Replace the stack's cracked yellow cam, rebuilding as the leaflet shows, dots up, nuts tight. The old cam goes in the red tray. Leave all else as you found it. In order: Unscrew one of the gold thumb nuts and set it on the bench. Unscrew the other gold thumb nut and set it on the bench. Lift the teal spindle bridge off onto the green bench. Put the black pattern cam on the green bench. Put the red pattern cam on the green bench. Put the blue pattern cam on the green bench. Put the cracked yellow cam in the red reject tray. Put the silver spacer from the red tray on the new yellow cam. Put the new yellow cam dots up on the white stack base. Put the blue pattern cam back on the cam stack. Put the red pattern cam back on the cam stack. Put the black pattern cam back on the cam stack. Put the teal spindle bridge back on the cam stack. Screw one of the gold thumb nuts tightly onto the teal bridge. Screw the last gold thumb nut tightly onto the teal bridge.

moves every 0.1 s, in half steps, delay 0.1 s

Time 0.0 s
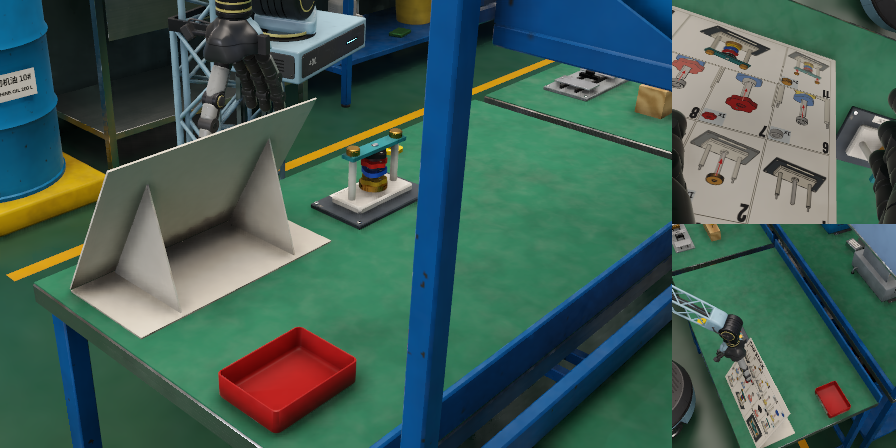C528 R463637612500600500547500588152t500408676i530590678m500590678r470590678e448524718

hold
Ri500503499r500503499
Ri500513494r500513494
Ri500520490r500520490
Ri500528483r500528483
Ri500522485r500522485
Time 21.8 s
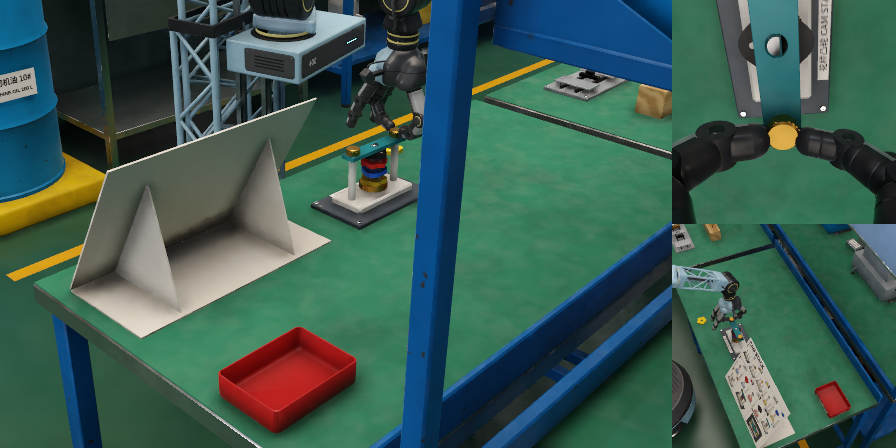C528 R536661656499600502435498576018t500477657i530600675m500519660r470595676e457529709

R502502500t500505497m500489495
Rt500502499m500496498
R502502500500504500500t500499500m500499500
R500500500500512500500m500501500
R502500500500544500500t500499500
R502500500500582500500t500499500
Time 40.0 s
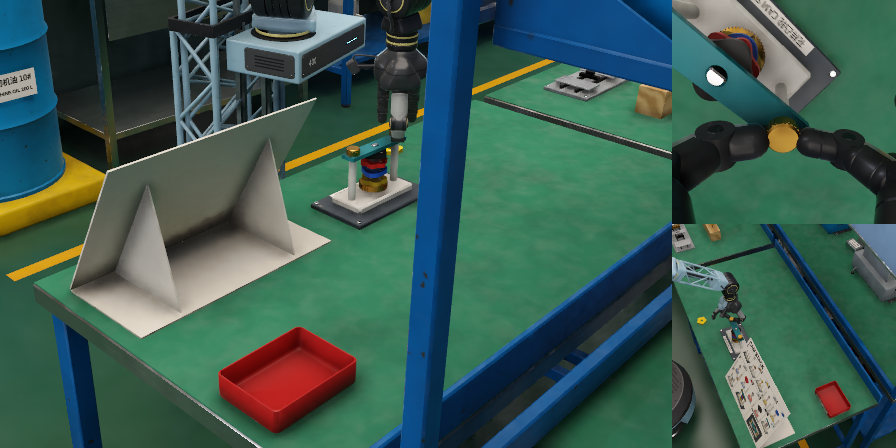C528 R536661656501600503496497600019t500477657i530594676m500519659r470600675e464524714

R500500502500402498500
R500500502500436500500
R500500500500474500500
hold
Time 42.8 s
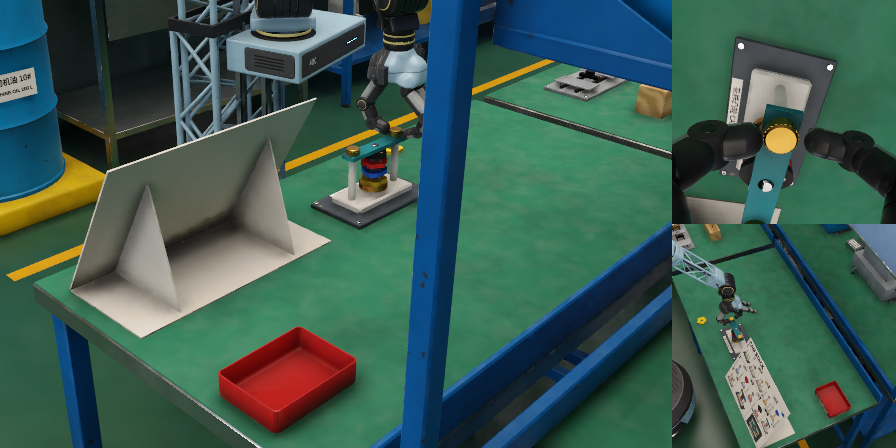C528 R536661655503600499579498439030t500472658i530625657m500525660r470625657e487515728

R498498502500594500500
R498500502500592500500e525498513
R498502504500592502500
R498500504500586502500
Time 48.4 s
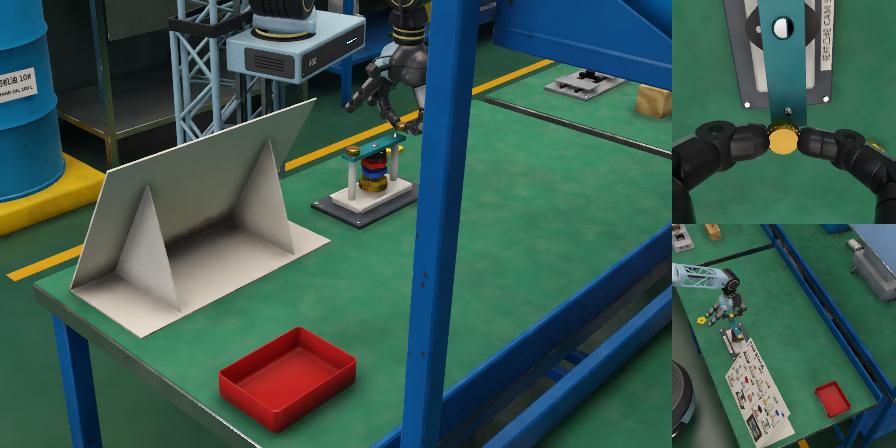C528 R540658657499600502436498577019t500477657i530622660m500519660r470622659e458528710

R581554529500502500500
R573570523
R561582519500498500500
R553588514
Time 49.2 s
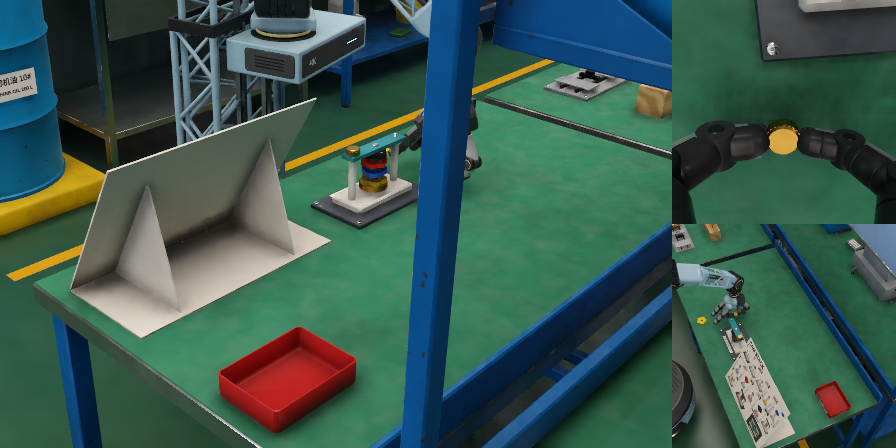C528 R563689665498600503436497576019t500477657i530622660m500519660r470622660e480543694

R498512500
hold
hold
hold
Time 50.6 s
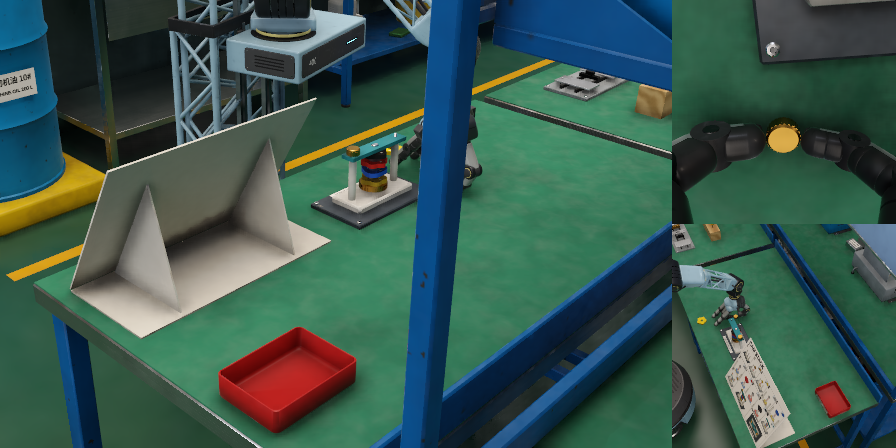C528 R563691665499600503436498576028t500473657i530621660m500524660r470621660e482545692

R496446494500544500500m500501500r500502498
R489438486500584500500i500502498
R483436481500606500500t500501500
R477436477500612500500
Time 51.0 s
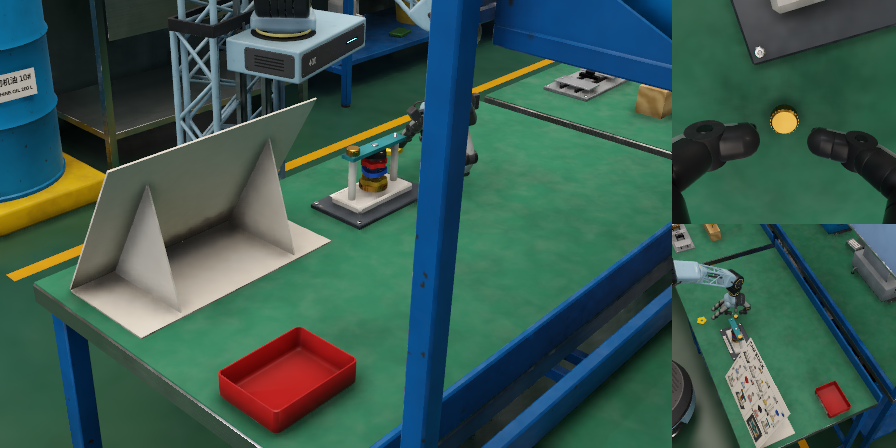C528 R562681664500600503461498592035t500470658i530624657m500528660r470624658e481538698

R469438471500614502500
R463438468500614502500
R452440464500614500500
R442442460500614500500
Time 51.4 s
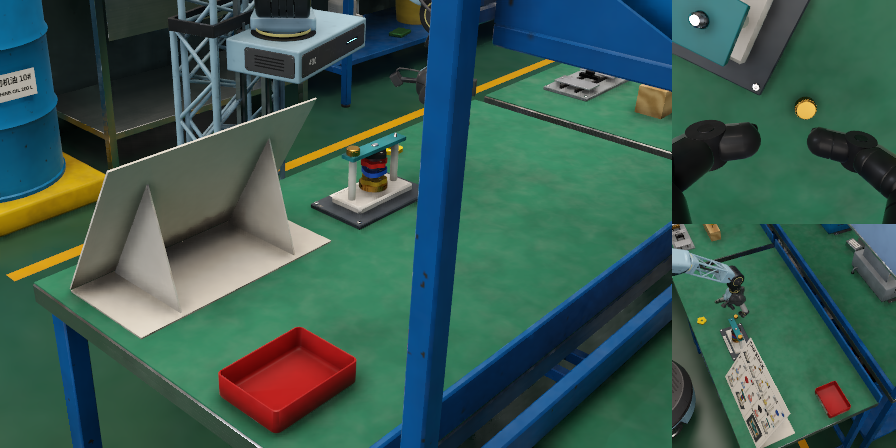C528 R556669658501600502540498592034t500471658i530625657m500527660r470624657e483527710

R436446459502614500500e494468544
R434450457502614502500e496474540
R428454455502614502500e498478536
R428458457500614502500e501480532
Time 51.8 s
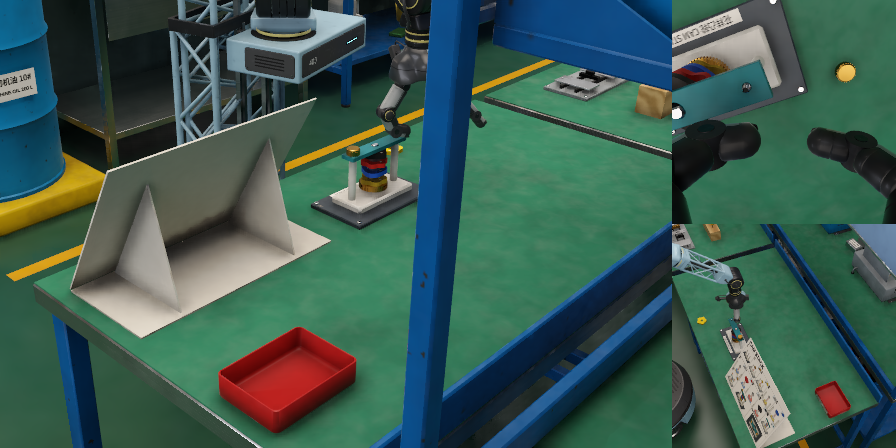C528 R544658650503600501594497533034t500471658i530625657m500527660r470624657e482520720

R428464459500614502500
R428472459500612500500
R434482463500610500500
R441490466500610500500
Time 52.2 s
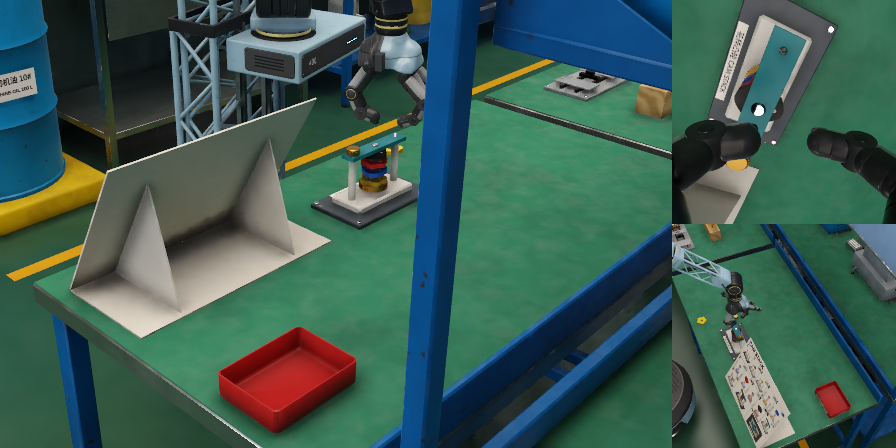C528 R529650641503600499588498453034t500471658i530625657m500527660r470624657e482516726

R449500472500608502500
R455508476500604502500
R465522481500600500500
R473534483500598500500
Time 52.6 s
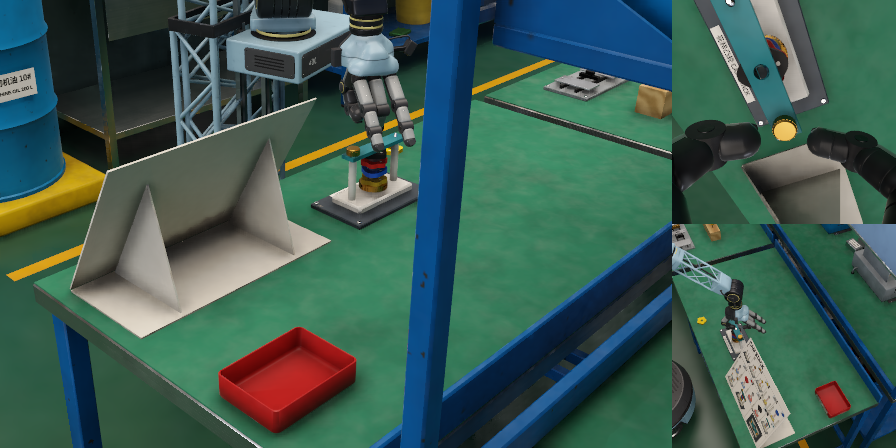C528 R518650635501600499530498405034t500471658i530625657m500527660r470624657e486516727

R484532489500572502500
R494518494498536502500
hold
hold
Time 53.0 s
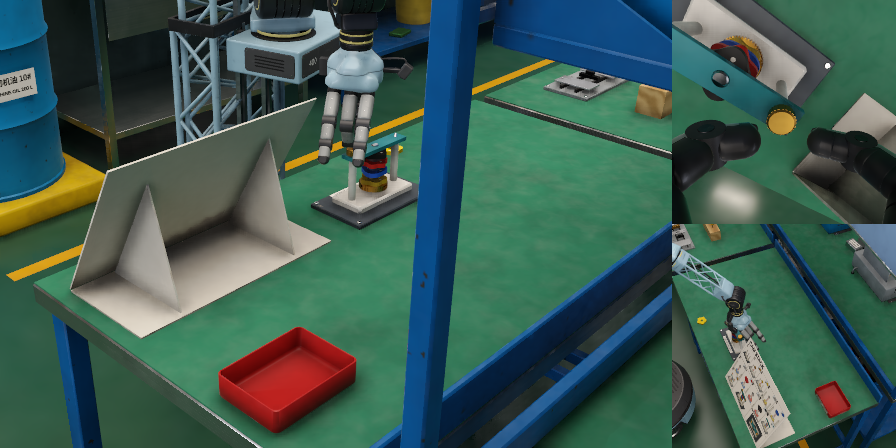C528 R514655632500600498480499402034t500471658i530625657m500527660r470624657e490518724

R500502500500500500500
R500510500500512500500m500499500e498504494
R500520502500524500500t500503499i500497503m500494498r500497502
R500524502498528500500t500501500i500501500m500499500r500501500
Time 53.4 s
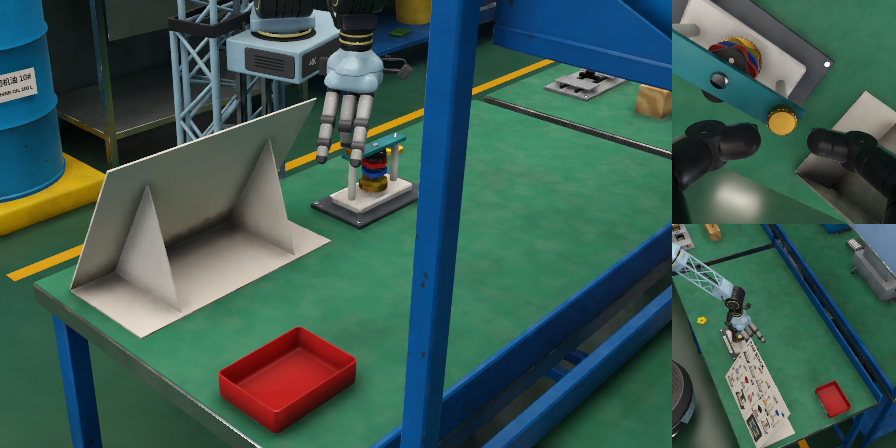C528 R514656632500600498476498403033t500471658i530625657m500527660r470624657e490518724

R500520502498524500500t500504499i500497503m500494498r500498502
R500516502500522500500t500500501i500501499m500501501r500502498
R500514500500520500500
R500510500500512500500
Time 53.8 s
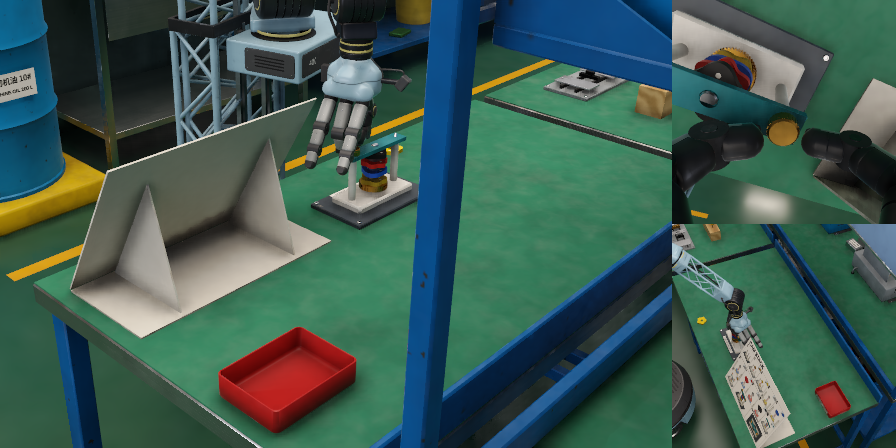C528 R514660633500600497459497409027t500473657i530623659m500523659r470623658e492519723

hold
Ri500502498
hold
Rt500502500m500499500
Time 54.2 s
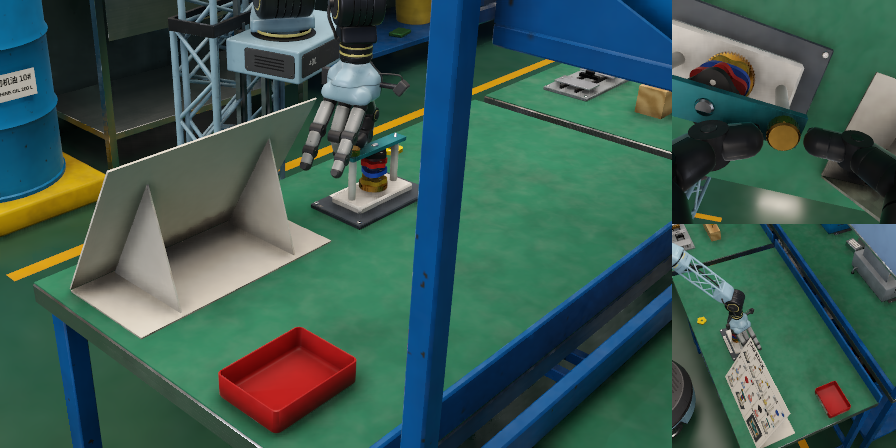C528 R514661633500600497454498411029t500472658i530623659m500525660r470624657e493520722

R500500500t500505500i500502498m500495500
Rt500505500
R500500498500498500500t500504500m500495500
Rt500499500m500495500
R500500500500498500500t500502498i500501499m500494497r500498502
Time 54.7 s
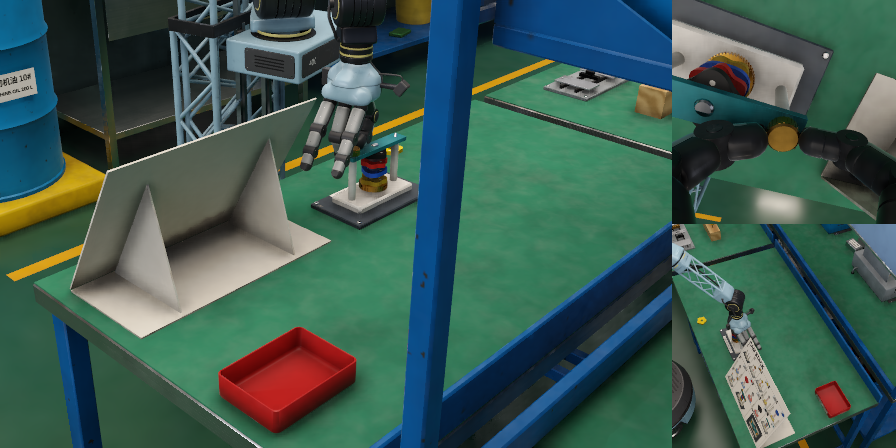C528 R514661633500600497455498411022t500476658i530622659m500521660r470624657e493520722

R500500500500492500500t500507495i500498502m500488493r500496504
R500500500500460502500t500512494i500494505m500483490r500493506
R500500500500424502500i500492507r500492506
R500500500500406500500t500512495i500491506m500483492r500492506
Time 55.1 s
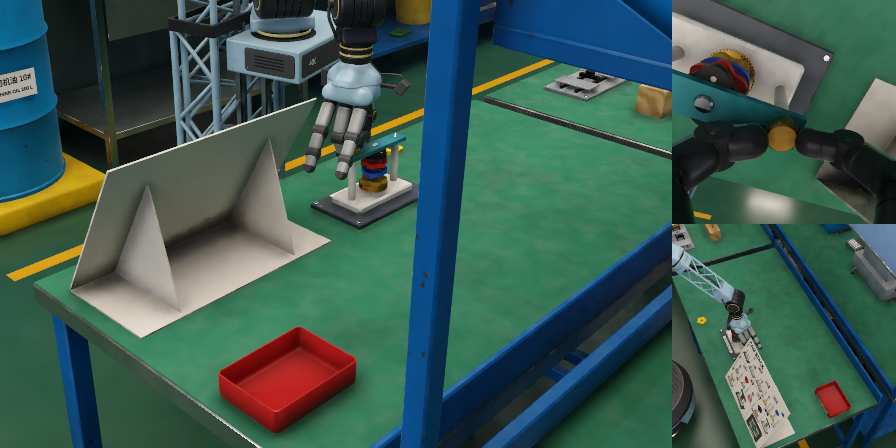C528 R514661632499600497465497406018t500477657i530619662m500518659r470621660e492520722

R500500500500402500500i500493505r500492506
R500502500500402500500i500493505r500492505
R500502498500402500500i500492505m500482491r500492505e455506484
R500502498502404500500i500495503r500492505
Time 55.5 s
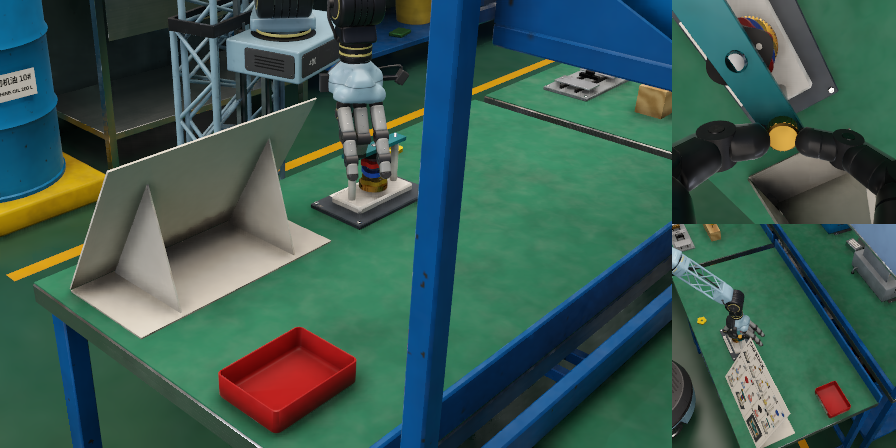C528 R514661632501600497533497406018t500478657i530610669m500519659r470611667e485520720

R500502498502404500500i500499500r500492505
R502502500500402500500i500498501r500492505
R500502500500402498500i500497502r500492504
R500504500500402500500i500495502
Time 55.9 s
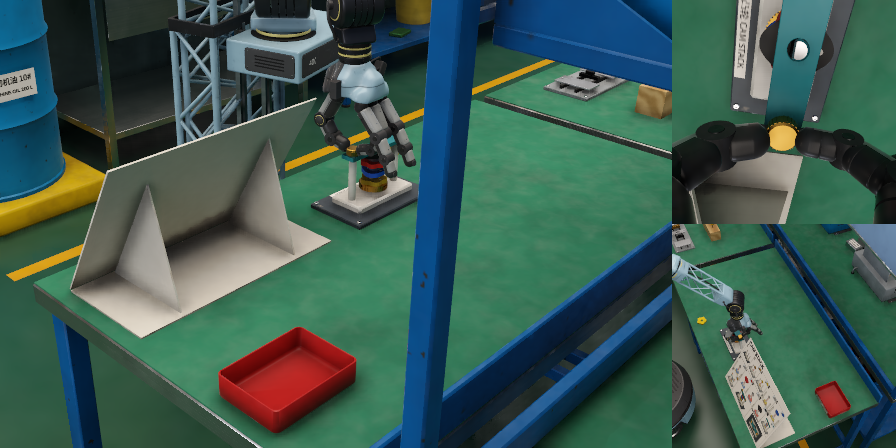C528 R514661632502600498586497449018t500477657i530605672m500518659r470601673e477521717

R500504500500404500500
R500502500500424500500i500499500r500498501e463514484
R500504498502460500500i500496502
hold
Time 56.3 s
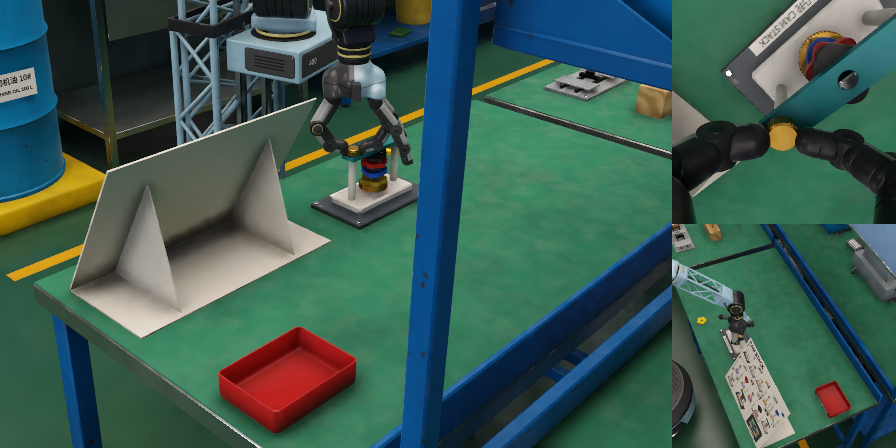C528 R515661633503600500599497511018t500478657i530599674m500519659r470596676e469523715

hold
R502502498t500508496m500486493
R504502498500504500500t500503499i500501499m500495498
Rt500499500i500502499m500500501
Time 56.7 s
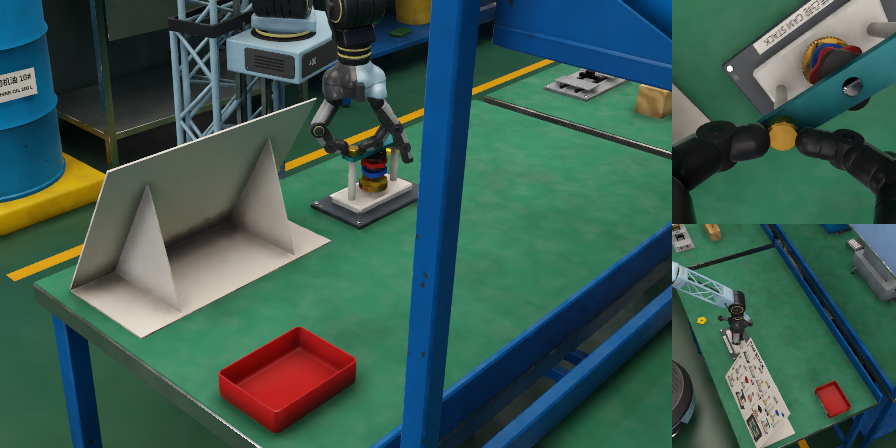C528 R515661632503600501599497516018t500478657i530596676m500519659r470595676e468524714

R504500498500510500500m500501500
R502500498500542500500t500499500m500501500
R500500498500578500500m500501500
R500500500500596500500t500497500m500503500
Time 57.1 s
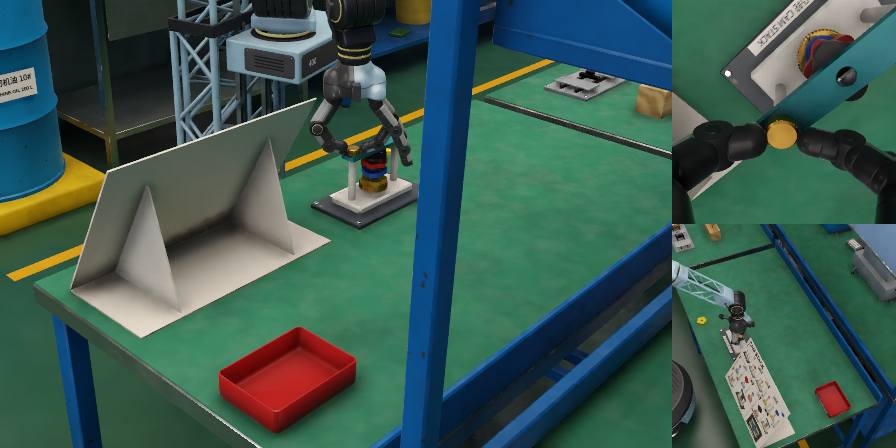C528 R515661632503600500600497497021t500476658i530598675m500520660r470595676e469523714

R500500500500598500500t500495500i500509495m500506500r500510495
R498502500500598500500t500495500i500516490m500505500r500517491
R498500500500598500500i500516490r500520488
R498500502500598500500t500499500i500516489r500516489
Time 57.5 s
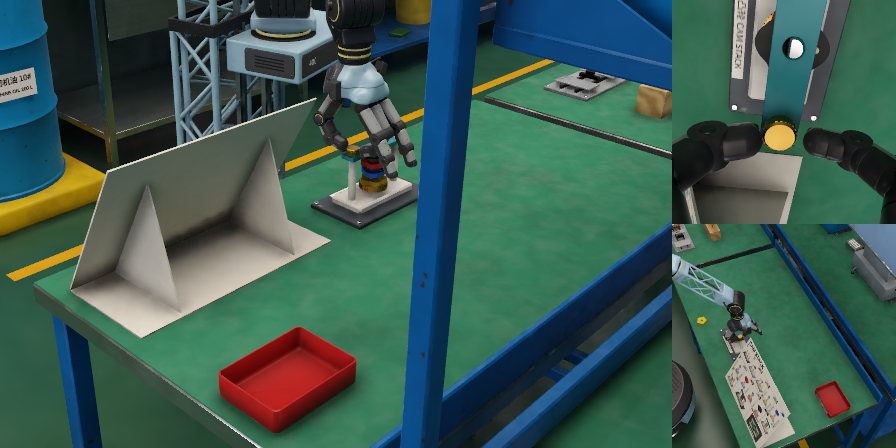C528 R515661632503600499574497433030t500471658i530609669m500525660r470607670e478521717

R498500502500598500500t500501500i500512491r500512490
R498500502500598502500i500508493r500509492e534496511
R498500502500598502500i500504496r500506495
R498500502500598500500i500503498r500504497
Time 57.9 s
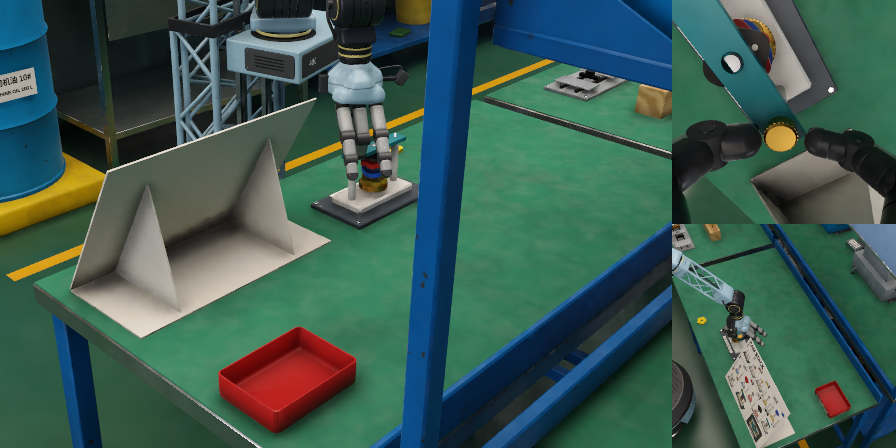C528 R514661632501600498513498401031t500471657i530622659m500525660r470622659e486520720

R500500504500596500500
R500500504500576500500
R500500502500538500500
hold
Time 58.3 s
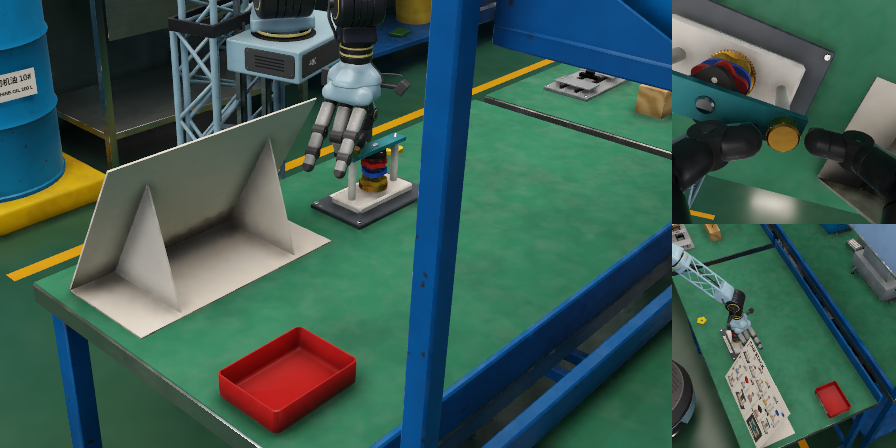C528 R514661633500600498455498411031t500472657i530625657m500525660r470625657e493520722

R500498500500500502500
hold
R502500500
hold
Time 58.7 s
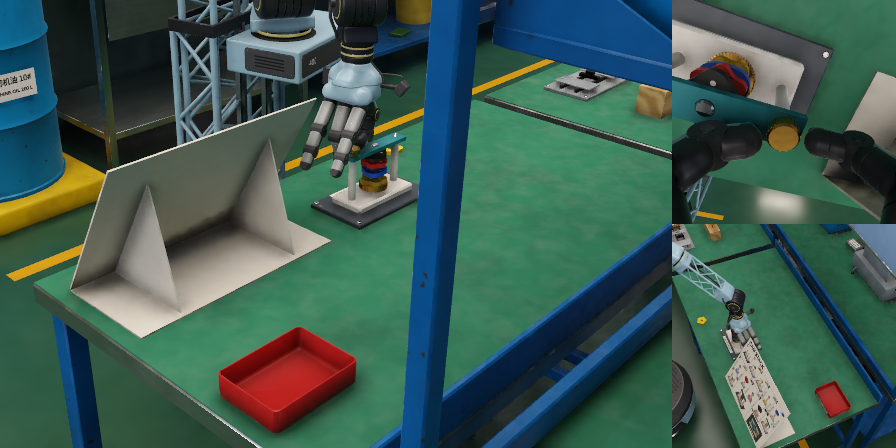C528 R514661633499600498454498411031t500472657i530625657m500525660r470625657e494520722

hold
Rt500502500m500498500
R500500500500498500500t500505500m500495500
hold
R500500500500498500500t500504500m500495500
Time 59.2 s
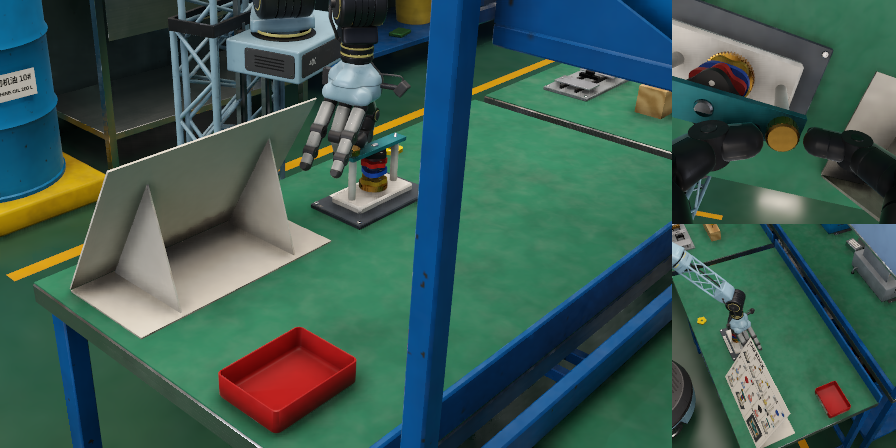C528 R514661633499600498454498411027t500473657i530625657m500524660r470625657e494520722

R500500500t500499500m500499500
R500500500498492498500t500501499i500497503m500495498r500497503
R500500498500460500500t500505497i500493506m500490495r500493506
R500500498500424500500t500508496i500493506m500487493r500493506
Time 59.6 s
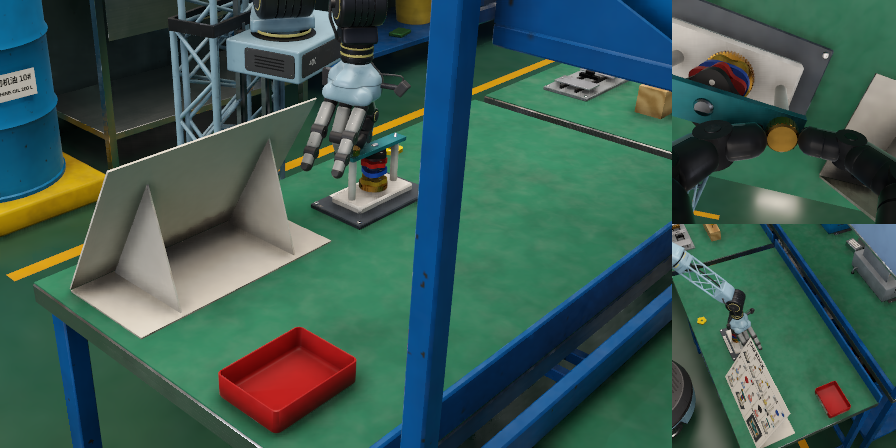C528 R514661632499600498456497410022t500475658i530624657m500520660r470624657e493520722

R500502498500406500500i500492506m500489494r500492506
R500500498500402500500t500509497i500492506m500488495r500492506
R500500498500402500500i500492506r500492506
R500502498500402500500i500492505r500492505e453504486
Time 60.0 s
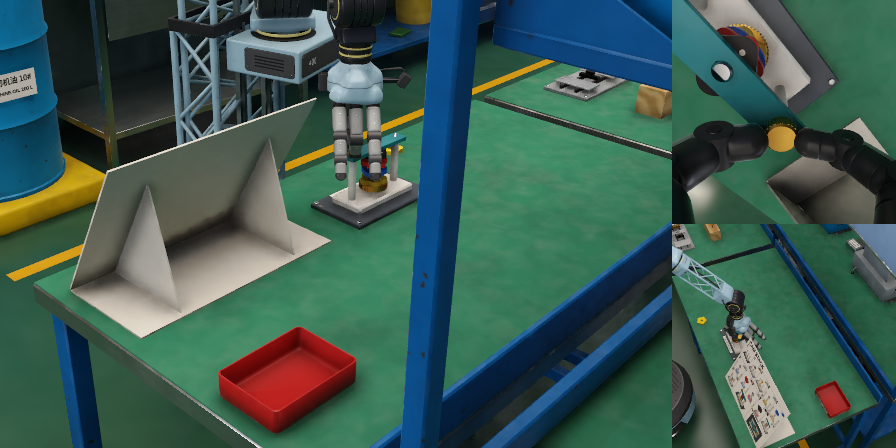C528 R514661632500600497515497401018t500476657i530615665m500518658r470615665e487520720

R502502498500402500500i500492505r500492505
R502502498500402500500i500493504r500492505
R502504498500404500500i500492504r500492505
R502504498500404500500
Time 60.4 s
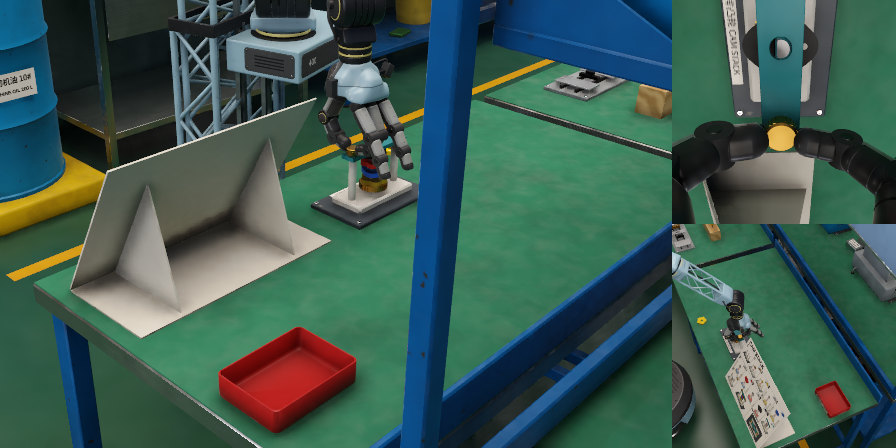C528 R515661632502600498576497435018t500477657i530605671m500517659r470605671e478521718

R502504498502402500500t500509496i500494503
R502504498502402500500i500494503
R502504498500424500500
R502504496500460498500
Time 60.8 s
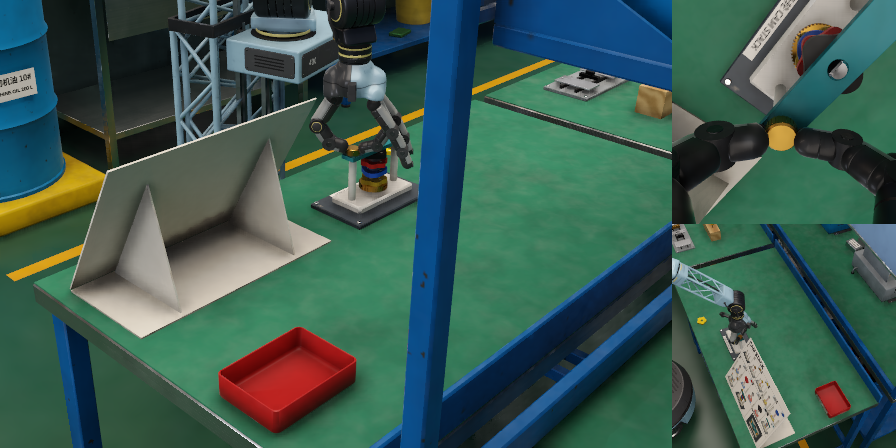C528 R515661632502600500600498498018t500477657i530598675m500518659r470600675e471523715

hold
hold
hold
Rt500504498m500494497
R502502496500504500500t500501500m500499500
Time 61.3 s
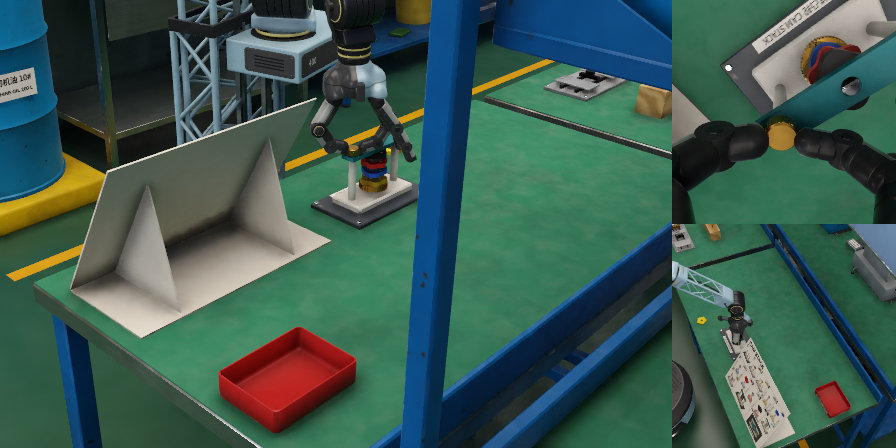C528 R515661632503600500599497517018t500477657i530595676m500518659r470600675e469523714

Rt500499500m500501500
R502502496500510500500t500499500
R500502498500542500500t500499500m500501500e512498501
R498500498500578500500t500499500m500501500
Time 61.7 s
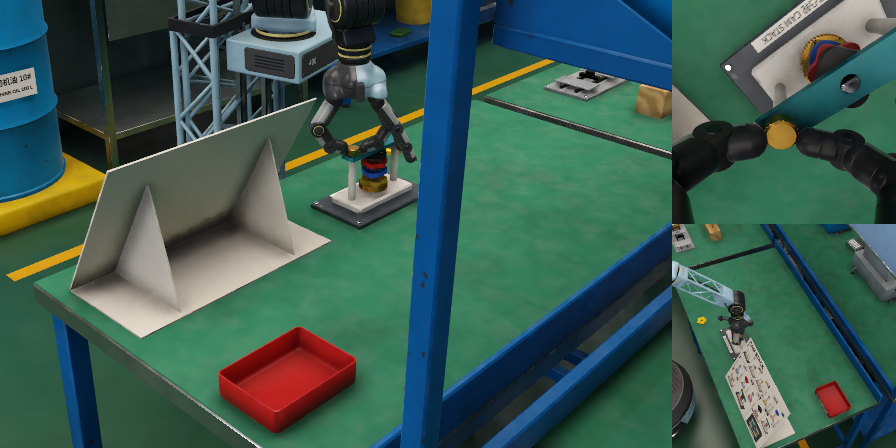C528 R515661632503600500599497514021t500475657i530595676m500519659r470600675e469523714

R498500500500596500500t500495500m500504500
R500500500500598500500t500495500m500505500
R498500502502598500500t500495500m500503500
R498498502500598500500t500499500i500511494m500502500r500509494
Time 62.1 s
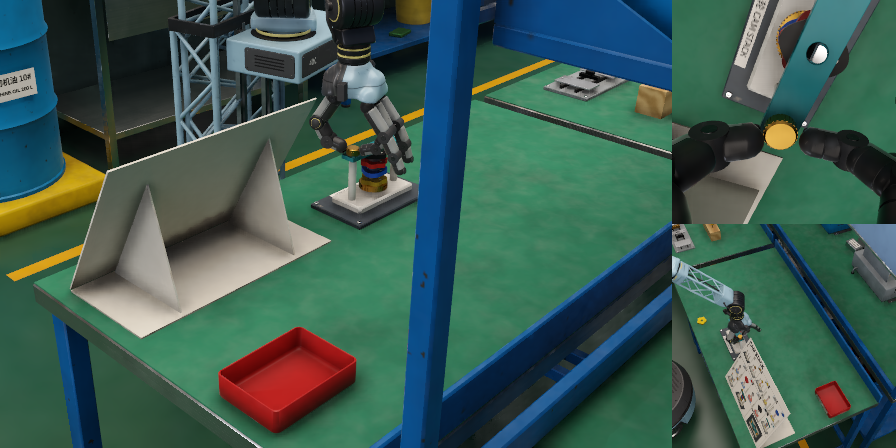C528 R515661632503600498589497455027t500472657i530595676m500522659r470600675e476522717

R498500502500598500500t500501500i500517491m500502500r500514491
R500500502500598500500t500502501i500520488r500519487e534496511
R498500502500598500500i500516489r500516489
R498500502500596500500i500512490r500511491
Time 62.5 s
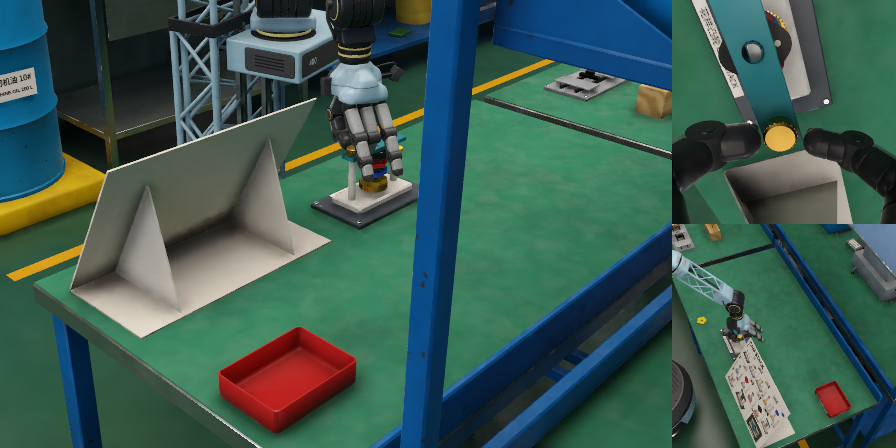C528 R514661632502600497538497408031t500471657i530610668m500525659r470612667e484520719

R500500504500596500500i500509493r500506495
R500500502500598500500i500506495m500500501
R500500502500576500500r500502498
R500500502500538500500
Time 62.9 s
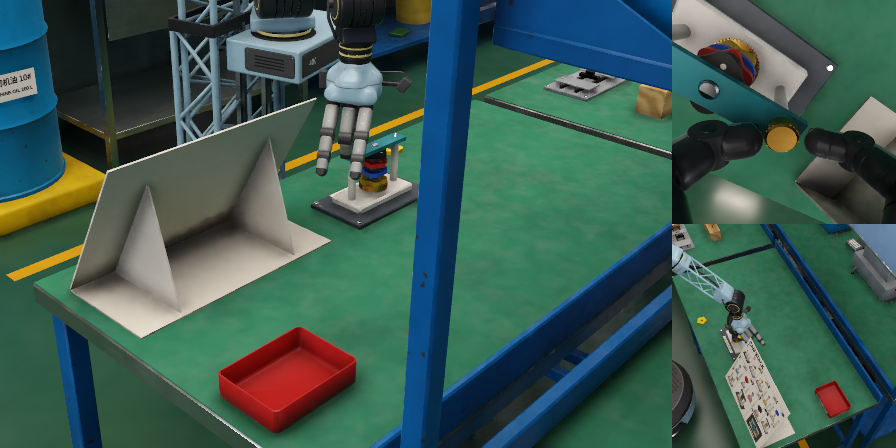C528 R514661632500600497470497405030t500472658i530624657m500526660r470624658e492520722

Ri500503497
hold
hold
Rt500504500i500503497m500496500
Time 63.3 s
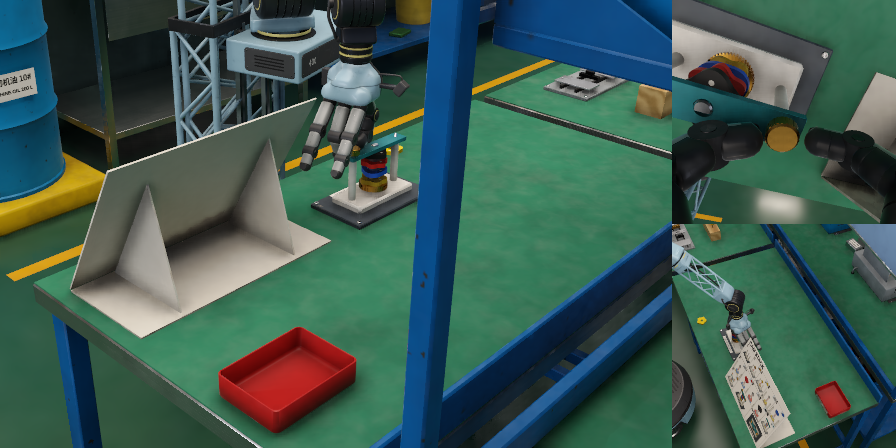C528 R514661633500600497454498411030t500472658i530622659m500526660r470624657e494520722

Rt500505500m500495500
Rm500494500
R500500500500498500500t500501500m500495500
Rt500500499i500502498m500497498r500499501
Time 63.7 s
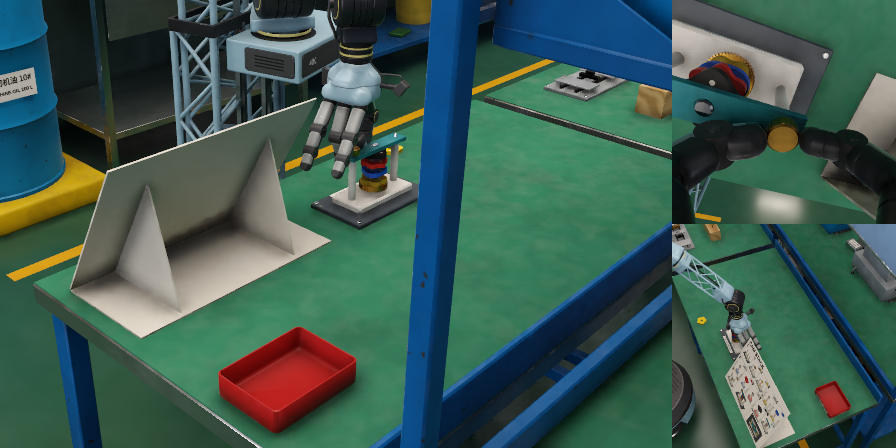C528 R514661633499600497454497411022t500476658i530621660m500521661r470624657e494520722

R500500498500492500500t500504497i500499501m500492495r500495505
R500500498500460502500t500508495i500495504m500488492r500493506
R500500498500424502500i500493506m500488494r500493506
R500498498500404500500t500509497i500492506m500488495r500492506e458500490
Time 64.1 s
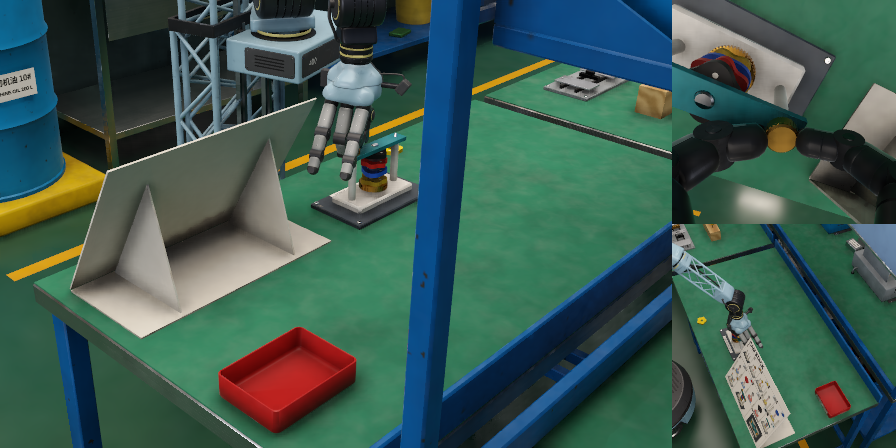C528 R514661632499600497472497404019t500476657i530618663m500519659r470619662e493520722

R500498498500402500500i500492506r500492506
R500500498500402500500t500509497i500493505m500488495r500492506
R502502498500402500500t500509496r500492505
R502502498500402500500i500498501r500492505
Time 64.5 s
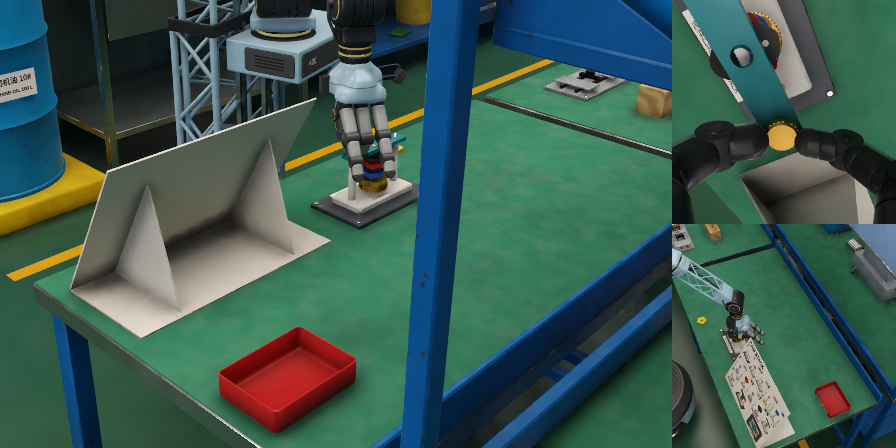C528 R514661632501600497541497409018t500477657i530609670m500518659r470611668e485520720

R502502498500404500500
R502502498502404500500i500499501r500493504e455512482
R504502498502402500500i500496502
R502502498500402500500
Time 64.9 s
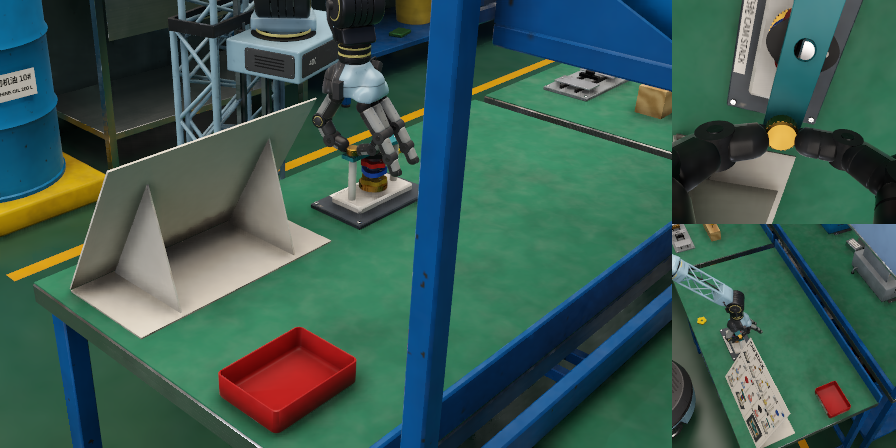C528 R515661632502600499590497456018t500477657i530608670m500518659r470602673e477521717

R504502500500402500500i500498501r500497501
R502502498500424500500i500497502
R502502498502462500500i500496502r500498501
R502502498500490500500i500497501r500497501
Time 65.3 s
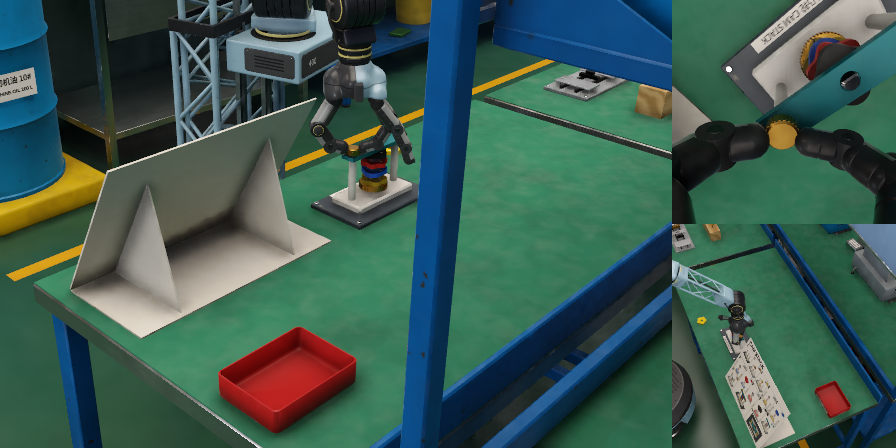C528 R515661632503600500599497515018t500477657i530603673m500518659r470598675e469523714

hold
Ri500498501r500497501
Rt500504498i500499501m500494497r500501500
Rt500500499i500500501m500499500r500502499
R502502498502504500500t500499500i500501500m500501500
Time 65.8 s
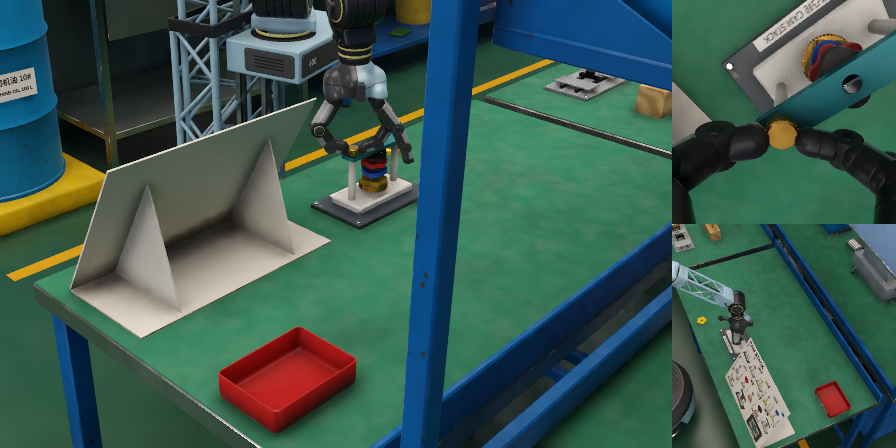C528 R515661632503600500599497516018t500477657i530600675m500518659r470596676e469524714

Rt500499500
R500500500500526500500t500499500m500501500
R498500500500560500500t500499500m500501500
R498498502500588500500t500495500m500505500
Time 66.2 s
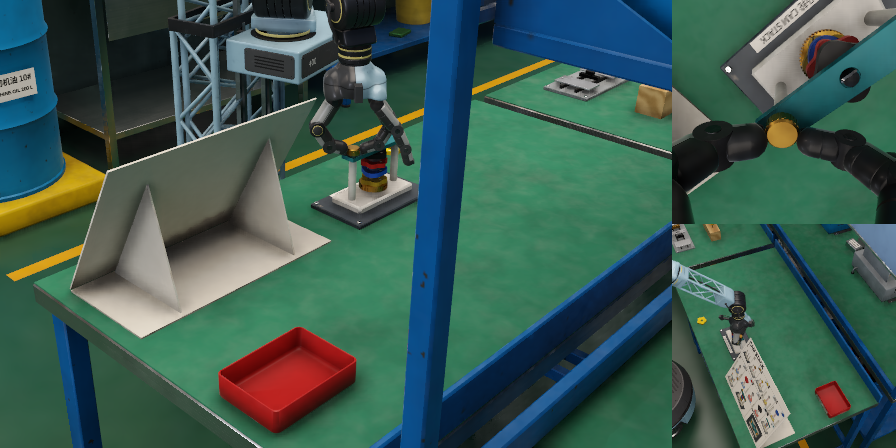C528 R515661632503600500600497504021t500475657i530600675m500520660r470597675e470524714

R498500500500598500500t500495500e533490513
R498500500500598500500m500503500
R498500500500598500500t500499500i500510494m500502500r500511494
R498500502500598500500i500512493r500516491
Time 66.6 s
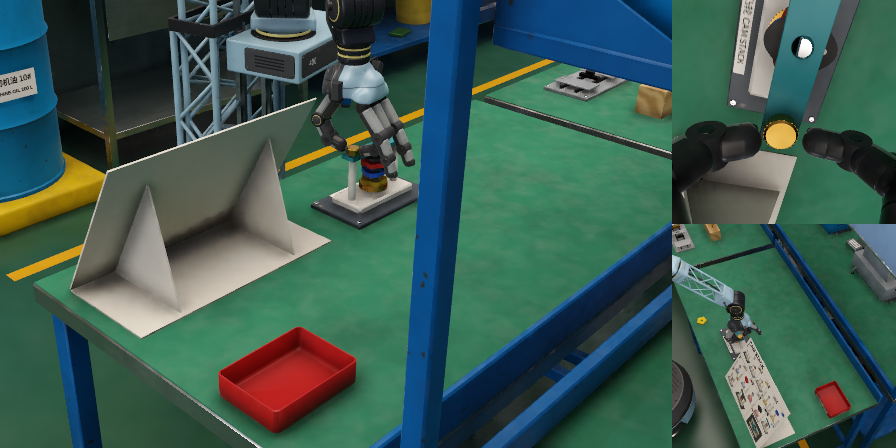C528 R514661632502600499580497440030t500471657i530601675m500524660r470597675e476522717

R500500502498598500500t500501501i500518487r500516490
R498500502500596500500i500513490r500515490
R498500502500596500500i500510492r500512491
R498500502500598500500r500509493
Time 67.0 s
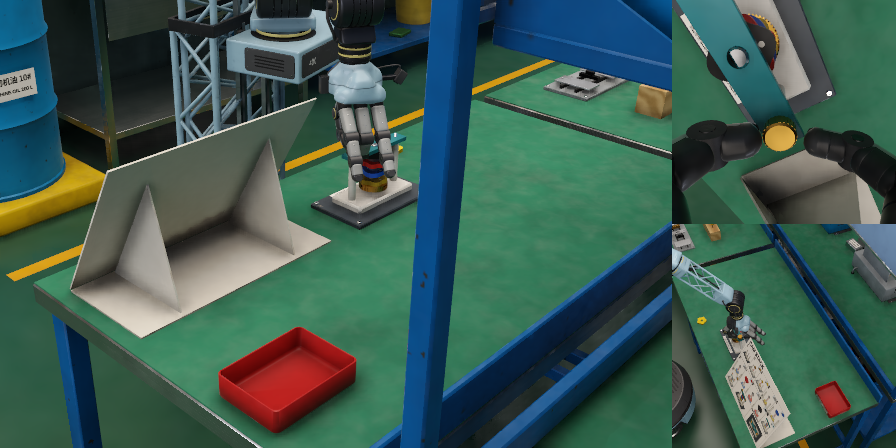C528 R514661632501600498522497402030t500472658i530616665m500525660r470618663e485520720

R500500504500598500500i500508493r500505496e534498511
R500500504500590500500i500505496
R500500502500558500500r500501499
hold
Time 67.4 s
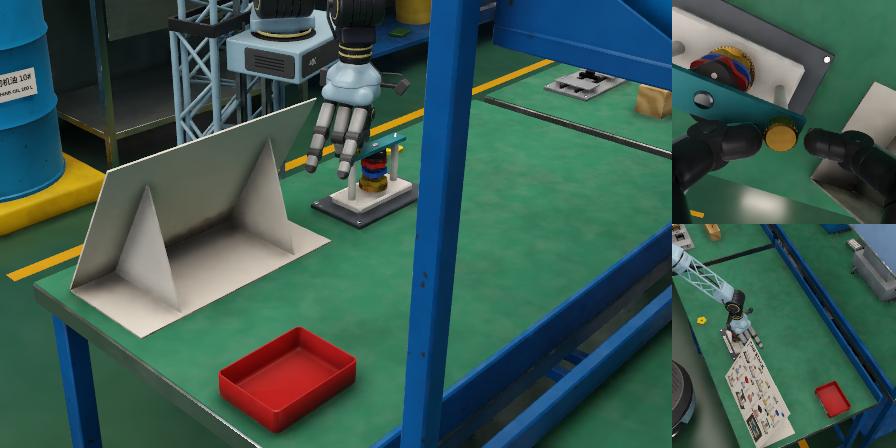C528 R514661632500600498457498410030t500472658i530624658m500525660r470624657e492520722

R500498500500502502500
hold
hold
R500502502t500502500m500499500
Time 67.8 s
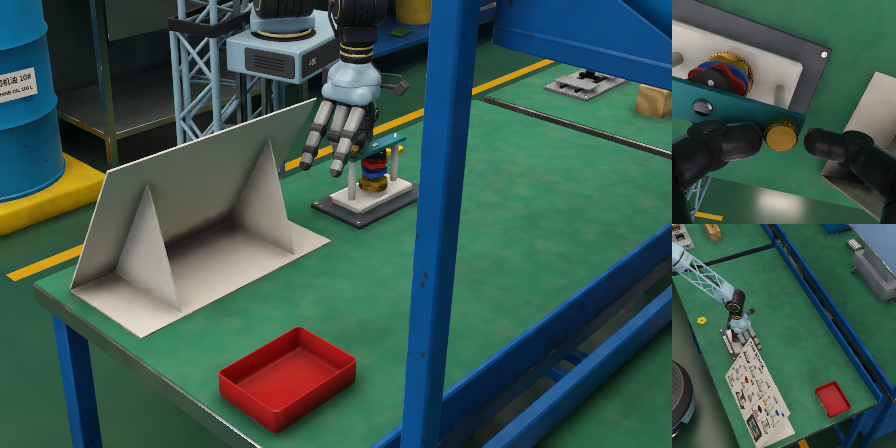C528 R514661632499600498454497411030t500472658i530625657m500525660r470624657e493520722

Rt500505500m500496500
R502502500500498500500t500505500
Rt500504500m500496500
R500500500500498500500t500499500m500500501
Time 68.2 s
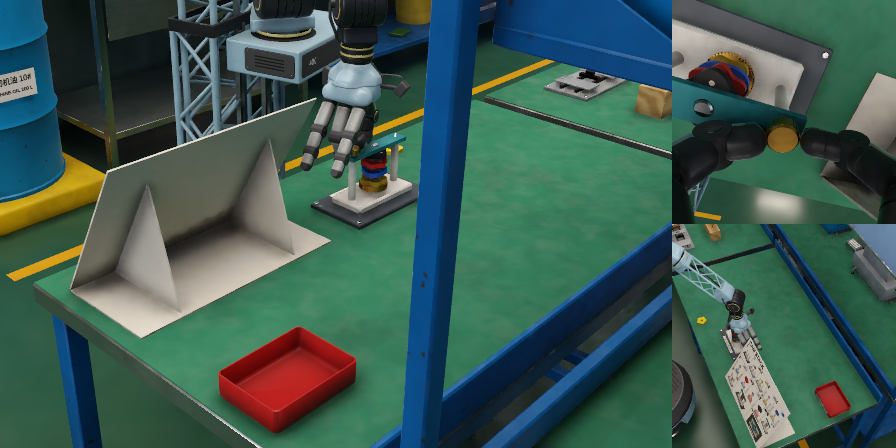C528 R514661633499600498455497411023t500475658i530625657m500522660r470624657e494520722

R498500500500492500500t500501499i500498502m500497499r500498501
R500500500500460500500t500504497i500494505m500492496r500493506
R500502498500424500500t500508496i500493506m500487493r500493506
R500500498500406500500i500493506r500492506
